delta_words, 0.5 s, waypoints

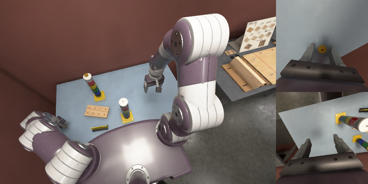R 89 603 368, 0 100 1, -95 0 -30, 76. L -608 976 228, 1 100 0, -52 0 -85, 50. Base. Camera 995, 0 87 49, 100 0 0

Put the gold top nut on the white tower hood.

R right 0 L down 4 tipaway 1 close 40 B500500500
